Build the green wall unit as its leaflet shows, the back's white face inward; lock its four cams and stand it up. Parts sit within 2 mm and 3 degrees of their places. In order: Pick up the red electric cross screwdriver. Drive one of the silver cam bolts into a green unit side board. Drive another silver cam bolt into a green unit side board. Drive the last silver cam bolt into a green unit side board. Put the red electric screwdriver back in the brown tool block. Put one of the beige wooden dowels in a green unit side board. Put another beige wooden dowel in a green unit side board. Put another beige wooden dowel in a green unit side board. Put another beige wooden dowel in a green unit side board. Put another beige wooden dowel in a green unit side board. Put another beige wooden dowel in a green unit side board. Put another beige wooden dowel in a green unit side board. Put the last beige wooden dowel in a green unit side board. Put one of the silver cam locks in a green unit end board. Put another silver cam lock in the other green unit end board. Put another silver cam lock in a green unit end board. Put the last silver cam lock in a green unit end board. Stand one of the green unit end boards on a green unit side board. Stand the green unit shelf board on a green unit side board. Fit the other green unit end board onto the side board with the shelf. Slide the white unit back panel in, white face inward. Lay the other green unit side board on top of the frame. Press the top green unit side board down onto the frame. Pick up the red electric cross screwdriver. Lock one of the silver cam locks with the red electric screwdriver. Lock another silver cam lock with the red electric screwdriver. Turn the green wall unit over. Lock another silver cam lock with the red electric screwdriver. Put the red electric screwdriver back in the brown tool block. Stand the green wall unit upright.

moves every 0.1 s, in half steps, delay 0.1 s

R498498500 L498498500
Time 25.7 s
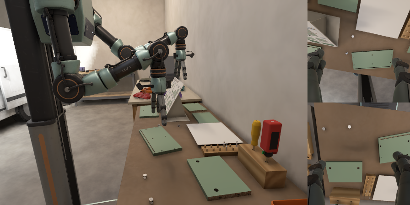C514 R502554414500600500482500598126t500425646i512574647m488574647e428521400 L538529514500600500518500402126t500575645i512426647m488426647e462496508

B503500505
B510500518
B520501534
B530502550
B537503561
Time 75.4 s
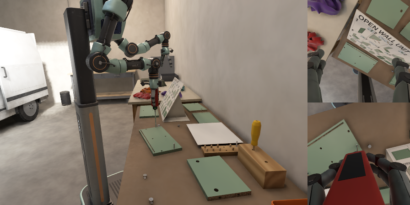C514 R498568517500600502517498599036t500469644i512520647m488525645e430503476 L524519637500600500553500415126t500575645i512426647m488426647e457486603

hold
hold
hold
R498508499
R498512499
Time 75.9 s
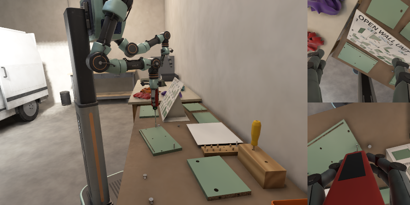C514 R498568517500600502516498599036t500469644i512520647m488525645e430503476 L524519637500600500553500415126t500575645i512426647m488426647e457486603

hold
R498512499
R498514499
hold
Ri500469487
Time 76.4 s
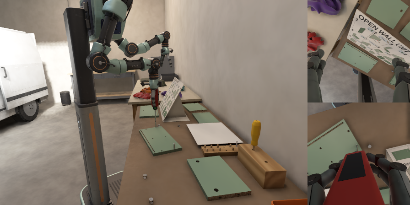C514 R498568517500600502516498599036t500469644i512520647m488525645e430503476 L524519637500600500553500415126t500575645i512426647m488426647e457486603

hold
R499514497
hold
hold
hold
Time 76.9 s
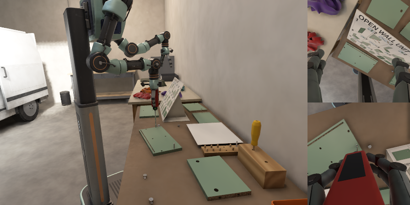C514 R498569517500600502516498599036t500469644i512520647m488525645e430503476 L524519637500600500553500415126t500575645i512426647m488426647e457486603

R498512499
R496514498
hold
hold
hold
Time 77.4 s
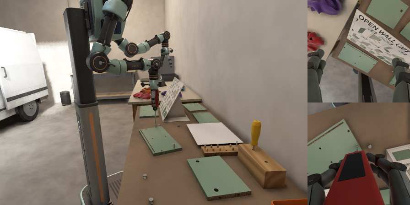C514 R498569517500600502516498599036t500469644i512520647m488525645e430503476 L524519637500600500553500415126t500575645i512426647m488426647e457486603

hold
hold
hold
hold
hold
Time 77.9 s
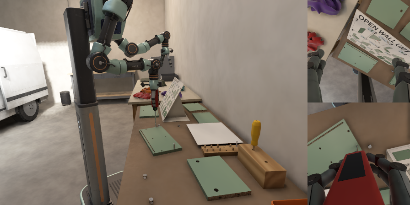C514 R498569517500600502516498599036t500469644i512520647m488525645e430503476 L524519637500600500553500415126t500575645i512426647m488426647e457486603

R498512499
hold
hold
hold
R498514499
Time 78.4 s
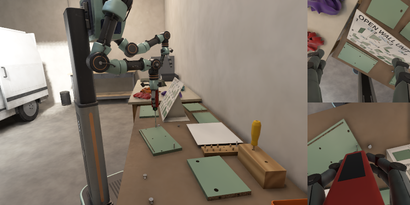C514 R498570517500600502516498599036t500469644i512520647m488525645e430503476 L524519637500600500553500415126t500575645i512426647m488426647e457486603

hold
hold
R496512498503502499500
hold
hold
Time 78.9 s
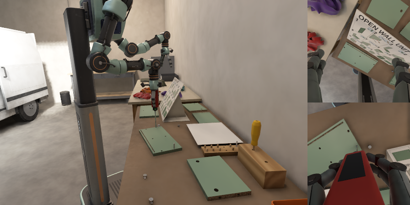C514 R498570517500600502515498599036t500469644i512520647m488525645e430503476 L524519637500600500553500415126t500575645i512426647m488426647e457486603

hold
R498512499
hold
hold
R498512499
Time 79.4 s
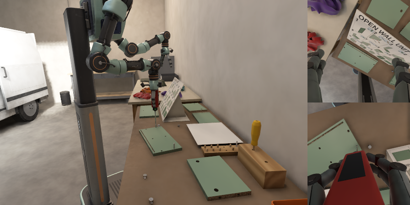C514 R498570517500600502515498599036t500469644i512520647m488525645e430503476 L524519637500600500553500415126t500575645i512426647m488426647e457486603

hold
R498514499
hold
hold
hold
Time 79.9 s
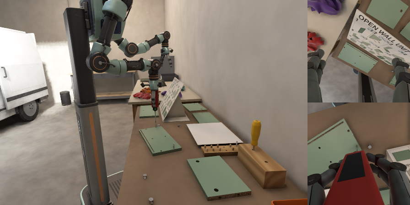C514 R498570517500600502515498599036t500469644i512520647m488525645e430503476 L524519637500600500553500415126t500575645i512426647m488426647e457486603

hold
R498508499
R497504497500500500500
R496502498500494500500
R496502498503490499500
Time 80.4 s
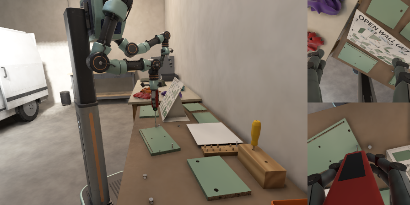C514 R498570517500600502514498599036t500469644i512520647m488525645e430503476 L524519637500600500553500415126t500575645i512426647m488426647e457486603

R496496498503492499500
R496488498
R498474499500500500500
R500460500
R500454500
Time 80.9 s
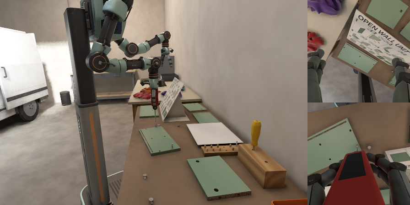C514 R498566517500600503509497600036t500469644i512520648m488525645e429503475 L524519636500600500553500415126t500575645i512426647m488426647e457487603

R498458499
R498474499
R498490499
hold
hold
B501496497
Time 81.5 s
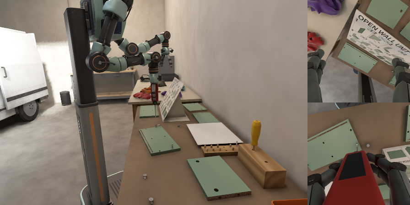C514 R498560517500600503509497600036t500469644i512520648m488525645e429503476 L524519636500600500553500415126t500575645i512426647m488426647e457487603

B503486487
B505471472
B507457459
B509447452
B510442447
